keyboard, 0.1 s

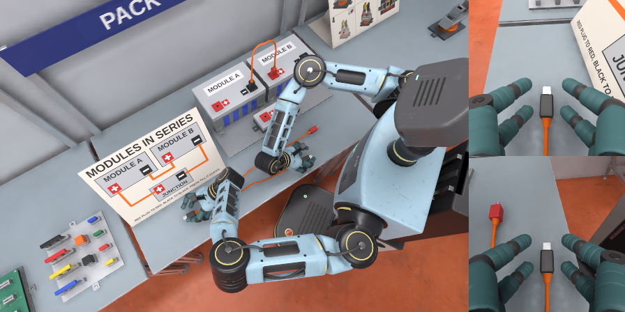R 219 959 386, 71 62 34, 43 0 -90, 32, tips 19 -24 131, 19 24 131, -19 25 131, -19 -24 131. L -213 959 178, -71 62 -34, -44 0 90, 33, tips 19 24 131, 19 -24 131, -19 -24 131, -19 24 131. Base. Camera 1012, -5 92 38, 100 6 0

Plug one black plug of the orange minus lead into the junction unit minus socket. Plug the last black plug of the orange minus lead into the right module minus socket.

R> f5 L> f5 x1
